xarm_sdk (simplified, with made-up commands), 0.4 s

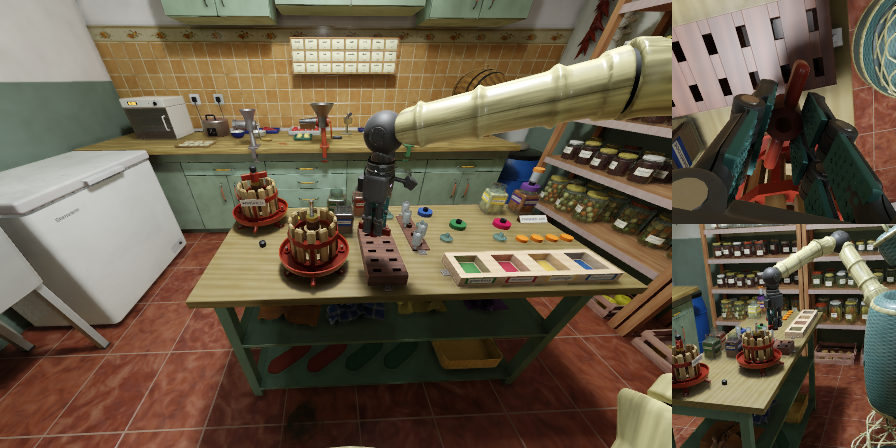R 616 -194 160, 0 0 -100, -81 58 0, 23. Base. Head -9 33. Camera 138 -14 488, 83 -13 -54, -16 -99 0
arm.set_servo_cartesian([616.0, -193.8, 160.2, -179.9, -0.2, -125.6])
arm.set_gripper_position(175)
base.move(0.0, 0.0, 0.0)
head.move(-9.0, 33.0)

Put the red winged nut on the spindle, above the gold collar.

arm.set_servo_cartesian([629.5, -152.1, 191.8, -179.9, -0.3, -108.1])
arm.set_gripper_position(106)
